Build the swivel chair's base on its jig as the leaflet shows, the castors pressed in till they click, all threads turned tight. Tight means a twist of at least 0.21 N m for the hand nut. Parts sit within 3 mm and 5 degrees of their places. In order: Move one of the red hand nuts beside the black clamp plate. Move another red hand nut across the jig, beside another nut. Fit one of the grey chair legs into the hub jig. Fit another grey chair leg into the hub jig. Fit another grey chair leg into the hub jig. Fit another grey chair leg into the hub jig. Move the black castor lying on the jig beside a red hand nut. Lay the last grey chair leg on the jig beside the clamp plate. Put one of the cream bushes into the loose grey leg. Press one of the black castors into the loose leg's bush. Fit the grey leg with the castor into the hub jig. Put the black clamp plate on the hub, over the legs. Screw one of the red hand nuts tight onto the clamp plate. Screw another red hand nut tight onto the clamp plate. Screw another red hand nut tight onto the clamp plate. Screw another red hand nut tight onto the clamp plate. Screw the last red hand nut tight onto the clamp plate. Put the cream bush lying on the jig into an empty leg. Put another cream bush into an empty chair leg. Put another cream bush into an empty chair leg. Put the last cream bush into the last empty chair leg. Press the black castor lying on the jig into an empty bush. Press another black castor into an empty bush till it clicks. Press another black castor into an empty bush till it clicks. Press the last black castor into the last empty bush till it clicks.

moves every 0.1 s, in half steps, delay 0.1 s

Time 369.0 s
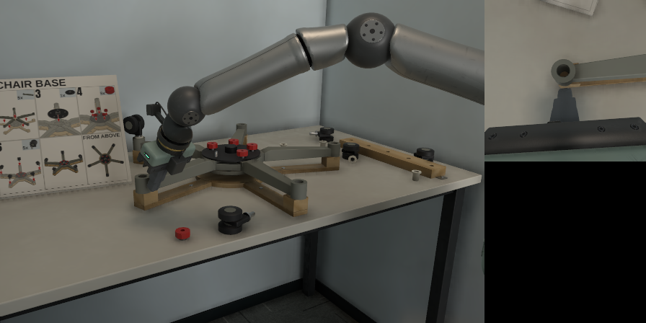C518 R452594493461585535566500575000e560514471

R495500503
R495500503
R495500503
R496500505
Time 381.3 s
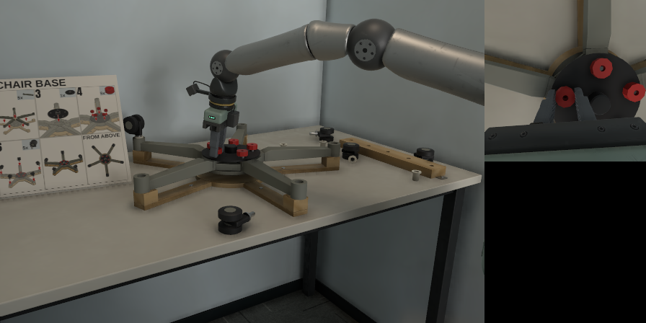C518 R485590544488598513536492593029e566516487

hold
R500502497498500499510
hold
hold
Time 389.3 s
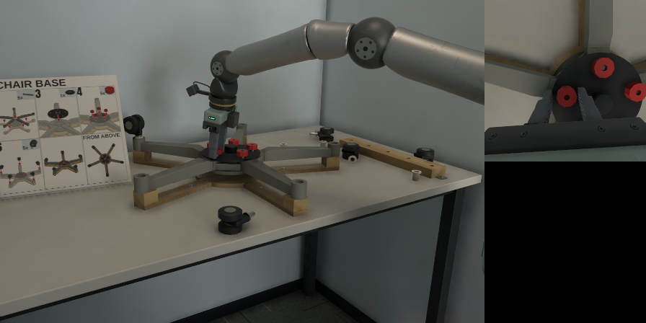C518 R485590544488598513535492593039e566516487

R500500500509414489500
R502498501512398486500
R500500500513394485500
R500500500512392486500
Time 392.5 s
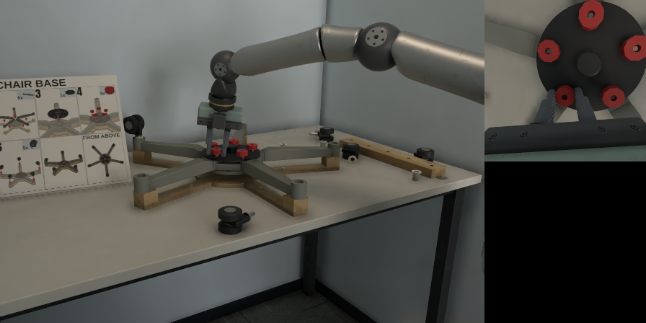C518 R485590544488598513599512496029e573519499

R500500500489588512500e500498500
R502500501490606515500
R502500501487608515500
R503500500487608515500
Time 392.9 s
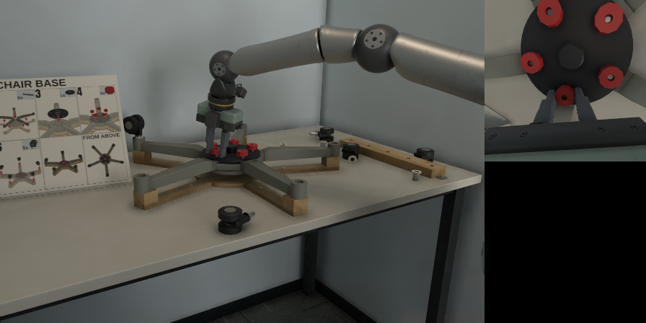C518 R485590544489599513575517437029e572519498

R503500500487610515500
R504500498488610514500
R504500498487608512500
R504500498487608512500
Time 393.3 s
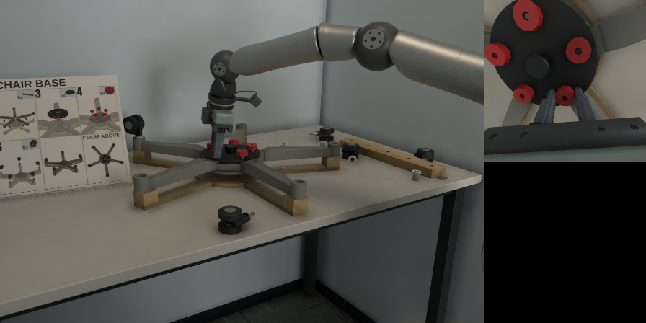C518 R485590544488598513502513401029e571517496

R504500498487608512500
R504500495485608514500
R503498497485608514500
R501498496487610512500
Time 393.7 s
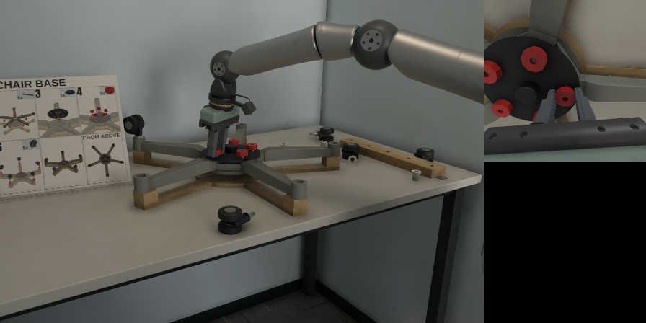C518 R485590545488598513435502424028e571516495

R501498496485610514500
R501498496485608517500
R501498496487608518500
R501498496487608518500
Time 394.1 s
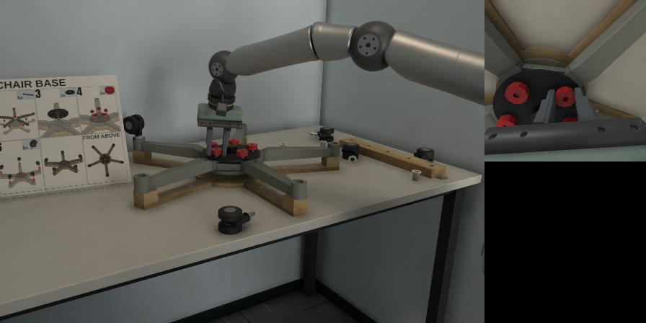C518 R485590544490599513401490496029e568517492

R500498497485608517500e501496496
R500498497485608517500
R500498497487610515500
R500498497487610515500
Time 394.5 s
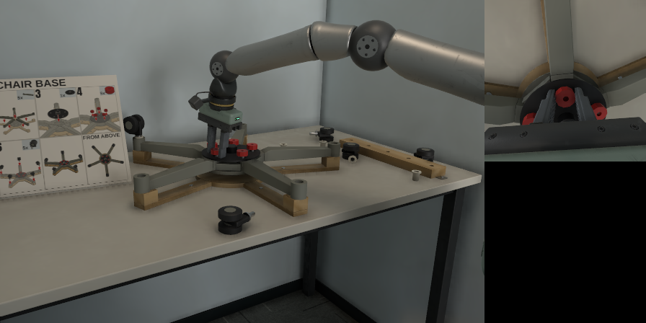C518 R485590544489599512440483578029e567517490

R500498497488608516500
R500498497488608514500
R500498497489600512500
R500498497492562509500
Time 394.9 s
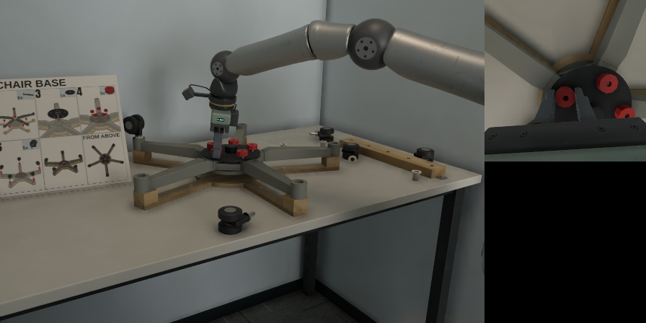C518 R485590544489599513517489598029e566516488

R500498497497522503500
hold
hold
R500498497500500500511
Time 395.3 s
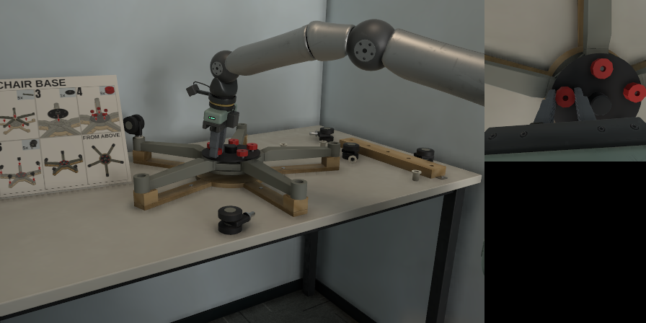C518 R485590544488598513535492593028e566516487

hold
hold
hold
R500502500501492498500
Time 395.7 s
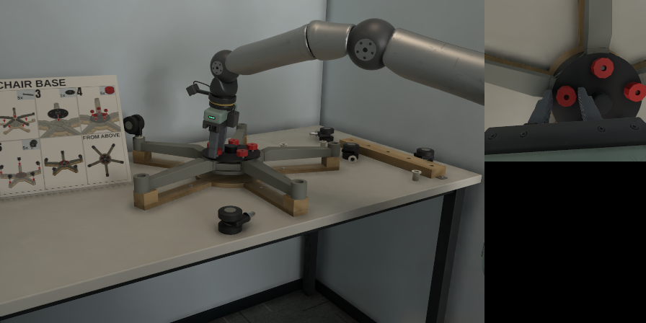C518 R485590544488598513535492593039e566516487

R500502500505454494500
R500500500511414488500
R500498500512398486500
R500500500512394486500
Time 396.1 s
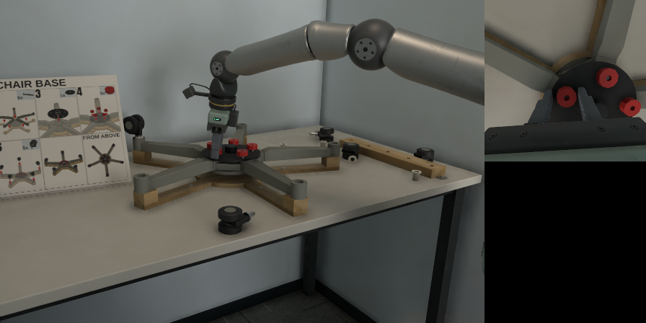C518 R485590544489599513491486599039e567516488

R502500501512392486500
R500500500512392486500
R500500500512394486500
R500500500512394486500e511500515
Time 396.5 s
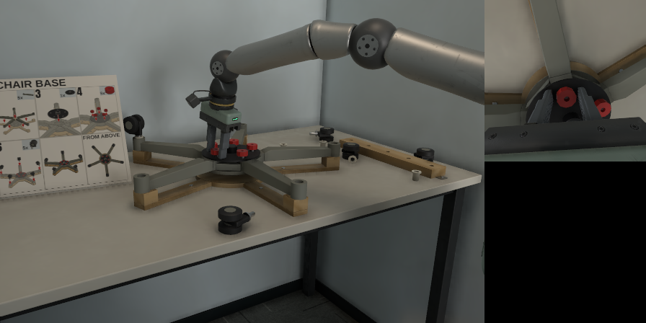C518 R485590544488599513420483558039e568516491

R500500500512394486500
R502500501512392486500
R498500499512392486500
R500500500513394488500
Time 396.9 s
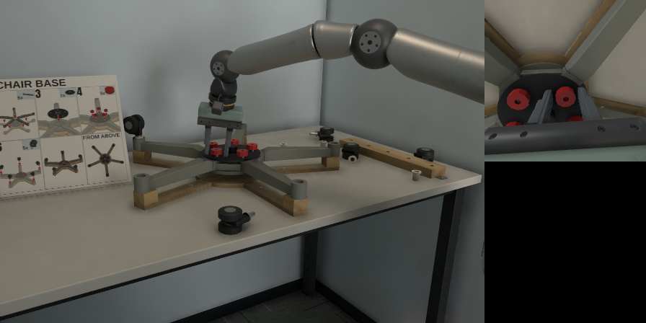C518 R485590544488599512403491479039e570516494

R500502500515394486500
R500500500513394485500
R500500500512394486500
R502500501512394486500
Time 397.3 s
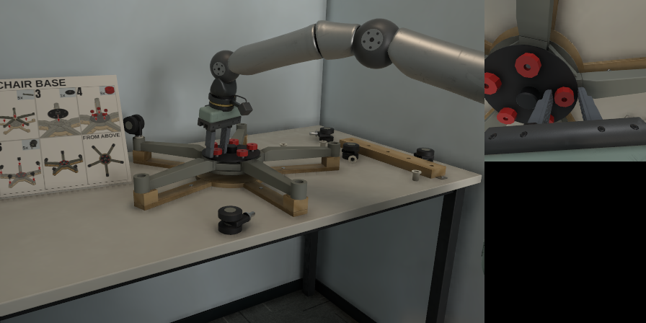C518 R485590544488599513449505414039e571516495

R500498500513392485500
R498502499513392485500
R500500500512394486500
R500500500512394486500
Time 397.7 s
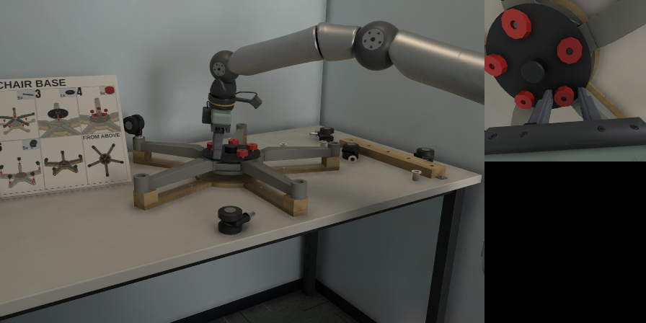C518 R485590544489599513529516406039e572518497

R500500500512392486500
R500500500512392486500
R500500500513394488500e508504515
R500500500513402488500
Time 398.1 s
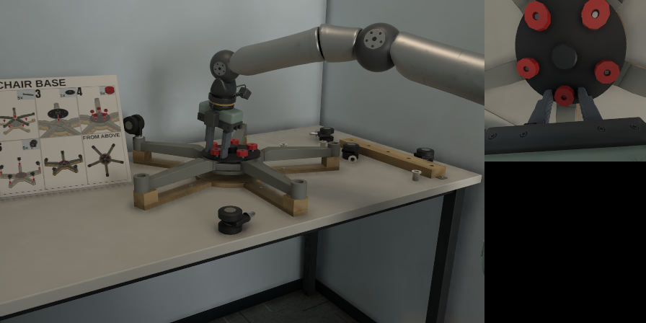C518 R485590544489599512590516460039e573519500

R500500500507438492500
R500500500503480497500
hold
R500498500500500500461
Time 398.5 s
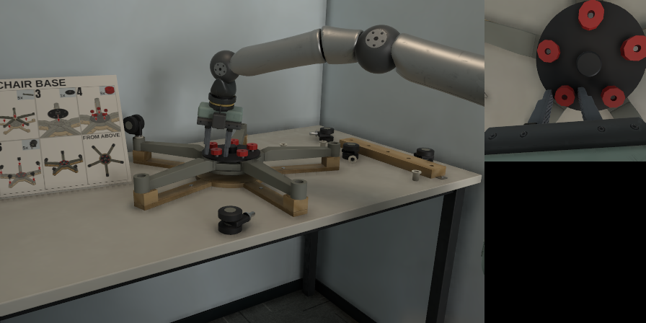C518 R485590544489599513599512496039e574519500

hold
hold
R500500500
R500500500499508502500
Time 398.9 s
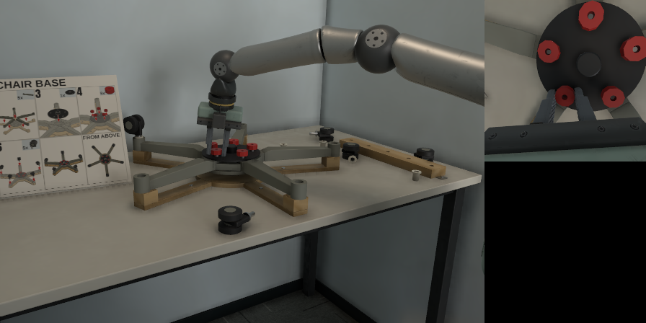C518 R485590544489599513599512497029e573519500

R500500500495546506500
R500500500489586512500
R500500500488604516500
R500500500488610516500
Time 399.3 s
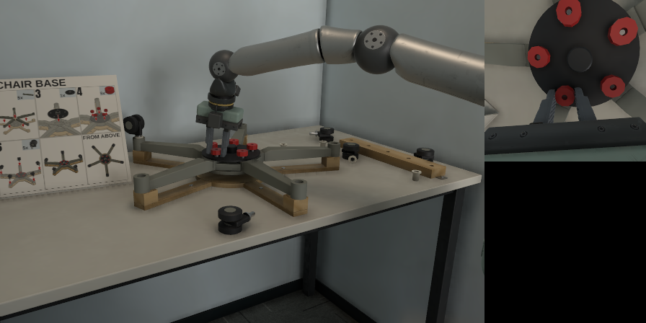C518 R485590544489599512587516454029e573519499

R501500498487610515500
R501500498487608515500
R503500500488608514500
R501500498488608514500
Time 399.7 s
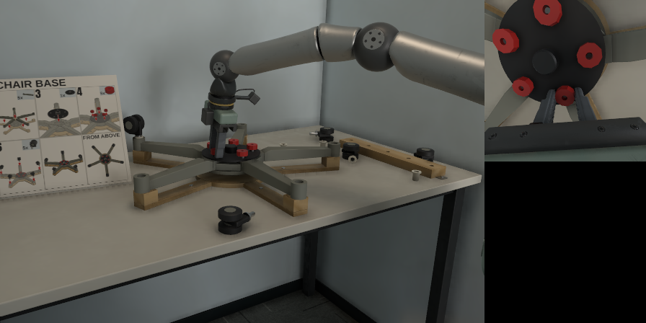C518 R485590544488598513523515404029e572517497

R503500497487608515500
R503500497485608514500
R503500497485608514500
R503500497487608512500
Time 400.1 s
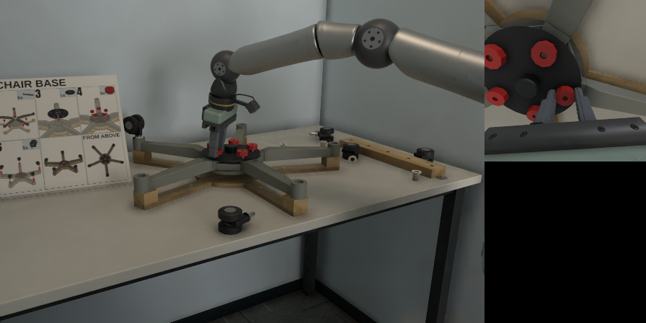C518 R485590544488598513444504418028e571516495

R501500496487608512500
R501500496485608517500e498496499
R500500497484608518500
R500498497484608518500
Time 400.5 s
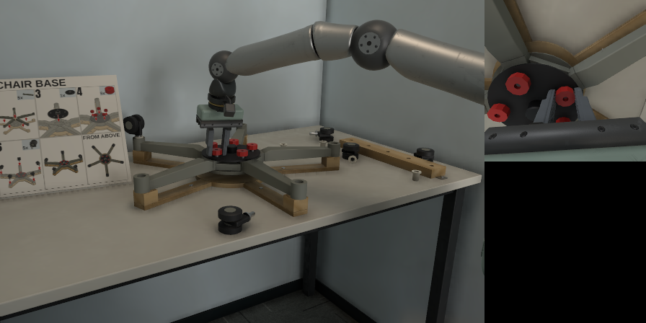C518 R485590544489598514401491486029e569517493

R500498497485608517500
R500498497487610515500
R500498497488610516500
R500498497488608516500
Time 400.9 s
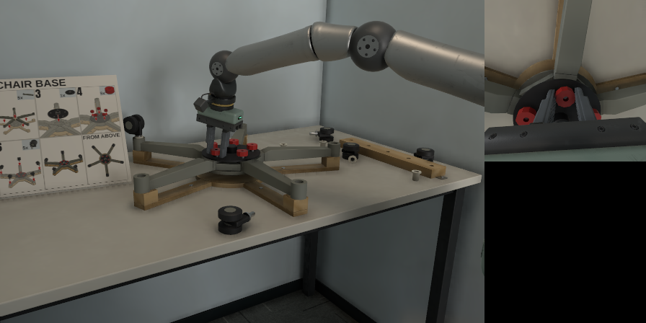C518 R485590544489599513425484564029e568517491

R500498497487608515500
R500498497487608515500
R500498497488608514500
R500498497488602514500
